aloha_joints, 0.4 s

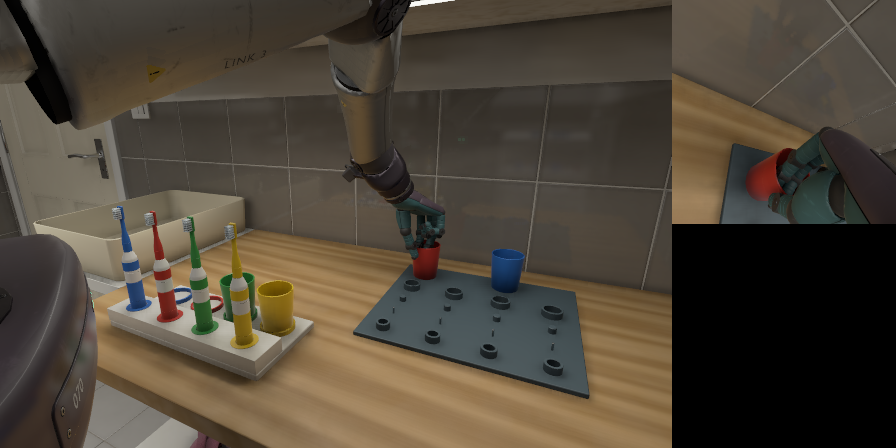R joints -12 74 41 61 89 -46 -109, 690 309 68, 2 -14 -99, 99 13 0, 0, tips 15 37 125, 21 51 125, 5 52 124, -10 40 66, -21 39 60. Torso joints 762. Base. Camera 196 -241 351, 46 84 -29, 87 -49 -3
[-0.201, 1.293, 0.708, 1.062, 1.547, -0.802, -1.902, 0.00, 0.015, 0.037, 0.125, 0.021, 0.051, 0.125, 0.005, 0.052, 0.124, -0.010, 0.040, 0.066, -0.021, 0.039, 0.060, 0.762, 0.000, 0.000, 0.000]

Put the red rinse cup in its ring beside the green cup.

[-0.194, 1.240, 0.721, 1.108, 1.561, -0.830, -1.878, 0.00, 0.015, 0.052, 0.119, 0.020, 0.043, 0.121, 0.005, 0.047, 0.122, -0.010, 0.040, 0.066, -0.021, 0.039, 0.060, 0.762, 0.000, 0.000, 0.000]
